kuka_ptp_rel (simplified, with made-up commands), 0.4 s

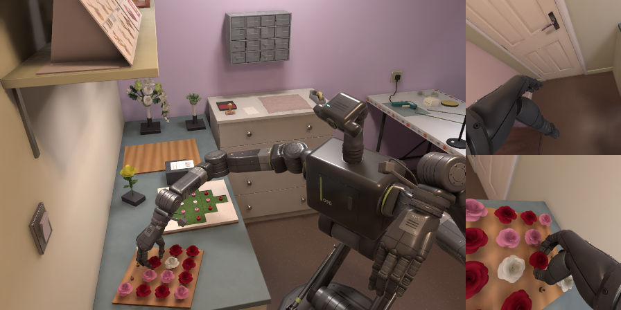R joints 75 59 -66 81 66 -57 20, 625 -390 45, -1 0 -100, 100 6 -1, 37, tips 15 19 124, 24 70 125, 6 72 125, -10 40 63, -21 39 57. L joints 115 57 -48 99 82 -115 36, 454 330 420, 0 0 -100, -100 0 0, 96, tips 15 12 123, 21 -106 124, 4 -106 125, -13 -107 122, -28 -104 102. Torso joints 179. Base. Camera 1027 518 973, -58 -66 -48, -75 67 -3

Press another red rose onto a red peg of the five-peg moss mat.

R: PTP_REL {A1 1.58, A2 0.30, A3 0.84, A4 0.70, A5 0.67, A6 -2.41, A7 -0.27}
R: GRIP(25.9)
R: SET_thumb({thumb_x -0.6, thumb_y 2.0, thumb_z -0.2})
R: SET_index({index_x -0.8, index_y -2.5, index_z -0.9})
R: SET_middle({middle_x -0.3, middle_y -2.1, middle_z -0.8})
R: SET_ring({ring_x 0.1, ring_y 0.3, ring_z -4.0})
R: SET_little({little_x 0.3, little_y 0.7, little_z -2.5})
